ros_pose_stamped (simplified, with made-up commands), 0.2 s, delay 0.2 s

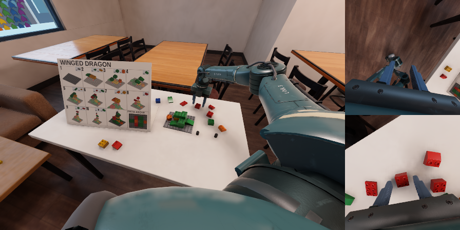R 540 -486 32, 0 0 -100, -86 -51 0, 53. L 307 338 246, 0 0 -100, 82 -58 0, 40. Base. Head -30 44. Camera 101 -41 503, 63 -36 -69, -50 -87 0
right_pose: {position: {x: 0.5402, y: -0.4858, z: 0.0323}, orientation: {x: -0.870, y: 0.493, z: -0.001, w: 0.000}}
right_gripper: {position: 0.0533}
left_pose: {position: {x: 0.3069, y: 0.3376, z: 0.2463}, orientation: {x: 0.889, y: 0.459, z: -0.001, w: 0.001}}
left_gripper: {position: 0.0398}
base: {forward: 0.0000, left: 0.0000, turn_left: 0.000}
head: {pan: -0.522, tilt: 0.760}

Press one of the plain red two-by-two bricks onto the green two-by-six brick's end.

right_pose: {position: {x: 0.5407, y: -0.4857, z: 0.0178}, orientation: {x: -0.870, y: 0.493, z: -0.001, w: 0.000}}
left_pose: {position: {x: 0.3072, y: 0.3374, z: 0.2462}, orientation: {x: 0.889, y: 0.459, z: -0.001, w: 0.001}}
base: {forward: 0.0002, left: -0.0001, turn_left: 0.000}
head: {pan: -0.521, tilt: 0.760}
